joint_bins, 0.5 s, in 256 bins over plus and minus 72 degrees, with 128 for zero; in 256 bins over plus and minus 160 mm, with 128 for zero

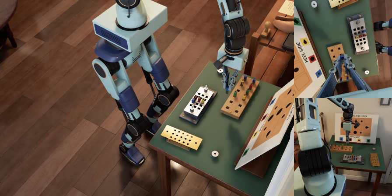R joints -33 44 -47 102 41 51 51, 530 -9 125, 1 1 -100, -99 -11 -2, 9. Torso joints 396. Base. Camera 919 -888 1163, -45 47 -76, 77 63 -6

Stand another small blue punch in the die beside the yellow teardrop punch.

134 121 132 153 134 110 109 0 128 128 128 128
